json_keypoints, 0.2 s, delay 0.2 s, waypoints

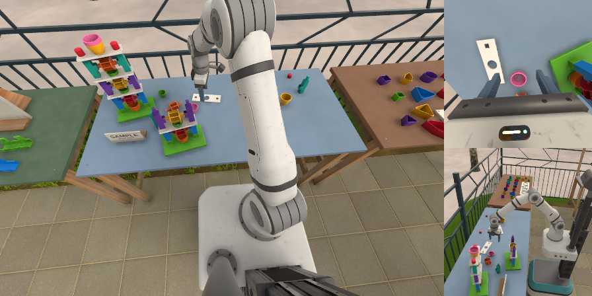R 621 185 130, 0 1 -100, -98 19 0, 74. Base. Camera -11 145 704, 49 -4 -87, -8 -100 0
{"arm": {"points": [621.3, 184.0, 249.7, 667.5, 176.7, 129.6, 575.3, 194.1, 129.7]}, "base": [0.0, 0.0, 0.000]}

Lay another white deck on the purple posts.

{"arm": {"points": [631.2, 179.4, 225.1, 677.8, 171.4, 105.3, 585.2, 186.7, 105.0]}, "base": [0.1, 0.0, 0.000]}
